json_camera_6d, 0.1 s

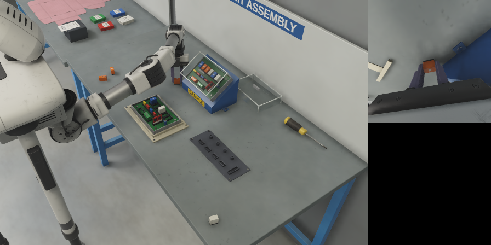R -33 -204 1725, 1 89 46, 100 2 -5, 27. Base. Camera 1044, -1 -73 -68
{"arm": {"position": [-0.033, -0.204, 1.725], "rotation": [0.054, -0.457, 0.888, 0.999, 0.017, -0.052], "gripper": 0.027}, "base": [0.000, 0.000, 0.000]}

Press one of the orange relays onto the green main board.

{"arm": {"position": [-0.033, -0.210, 1.720], "rotation": [0.050, -0.457, 0.888, 0.999, 0.015, -0.048], "gripper": 0.000}, "base": [0.000, 0.000, 0.000]}
